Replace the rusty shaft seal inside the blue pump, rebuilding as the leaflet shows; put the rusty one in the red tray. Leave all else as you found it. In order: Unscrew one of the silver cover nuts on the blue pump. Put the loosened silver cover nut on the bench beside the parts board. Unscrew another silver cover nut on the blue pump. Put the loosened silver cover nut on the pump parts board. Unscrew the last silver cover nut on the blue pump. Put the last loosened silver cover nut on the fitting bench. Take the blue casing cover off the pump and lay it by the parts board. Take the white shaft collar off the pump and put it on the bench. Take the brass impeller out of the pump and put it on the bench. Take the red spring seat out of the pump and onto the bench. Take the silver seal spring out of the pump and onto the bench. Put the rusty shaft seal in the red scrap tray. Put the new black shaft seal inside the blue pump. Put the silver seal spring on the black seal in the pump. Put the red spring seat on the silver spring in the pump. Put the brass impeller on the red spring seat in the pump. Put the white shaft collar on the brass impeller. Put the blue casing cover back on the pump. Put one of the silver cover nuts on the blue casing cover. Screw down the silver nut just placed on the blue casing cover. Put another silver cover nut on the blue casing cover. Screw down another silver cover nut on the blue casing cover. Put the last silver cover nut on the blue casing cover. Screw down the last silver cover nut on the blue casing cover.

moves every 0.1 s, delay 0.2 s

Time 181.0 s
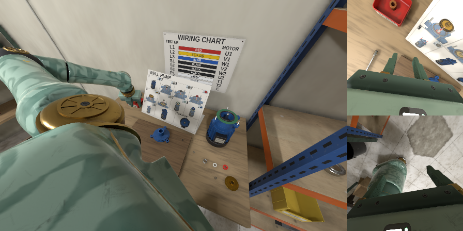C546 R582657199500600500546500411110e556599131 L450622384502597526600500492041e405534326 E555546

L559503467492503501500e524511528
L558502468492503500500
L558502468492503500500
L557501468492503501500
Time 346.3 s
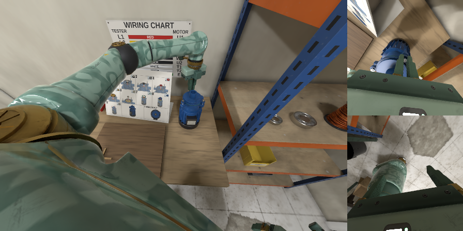C550 R587655227500600500572500431110e584598155 L526599377500600500598500519009e462544343 E536550

L502500499500547500500
L501500499500529500515
L500500500500493500505
L498499501500459500500
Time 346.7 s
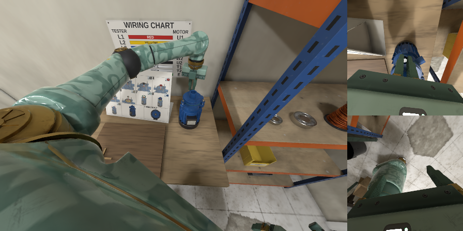C550 R587655227500600500572500431110e584598155 L527599377500600500590500456011e464547343 E536550

L497499500500443500500
L497500499500442500500
L498499499500453500500
L499499500500470500486
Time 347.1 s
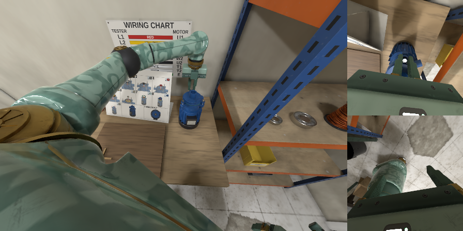C550 R587655227500600500572500431110e584598155 L526599377500600500599500512014e462544343 E536550

L501499500500507500500
L501499500501541500500
L502499500500557499500
L502499499500558499500
